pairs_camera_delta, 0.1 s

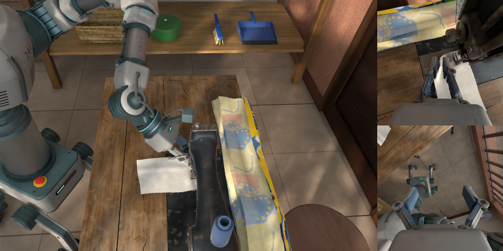R -319 83 422, -4 66 75, -41 68 -61, 96. L 12 83 746, 66 60 44, -23 72 -65, 12. Camera 1401, 4 -66 -75

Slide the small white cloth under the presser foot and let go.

R: position x=+0 y=+0 z=+0 | L: position x=-20 y=-3 z=-10 rotation rx=+0.0 ry=+0.8 rz=+0.9 grip=+12
